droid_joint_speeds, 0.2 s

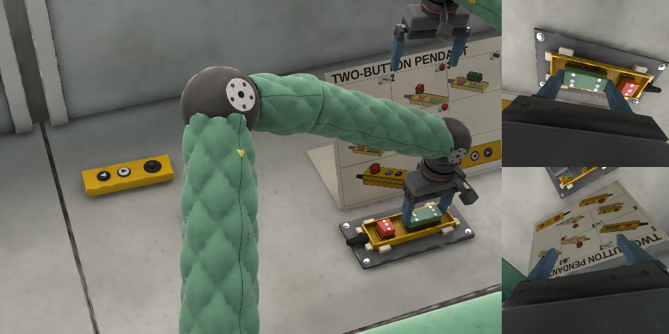R joints 111 43 -89 88 -75 106 -132, 823 -254 314, 0 0 -100, 0 100 0, 110. L joints 120 -2 -118 95 121 -62 93, 654 -252 52, 0 0 -100, -19 98 0, 75. Torso joints 478. Camera -265 303 1222, 68 -14 -72, -16 -99 3

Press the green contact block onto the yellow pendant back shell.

[-0.01, 0.00, 0.00, 0.01, 0.00, -0.01, 0.00, 0.00, -0.01, -0.03, -0.05, 0.00, 0.00, 0.06, 0.00, 0.41, 0.005]
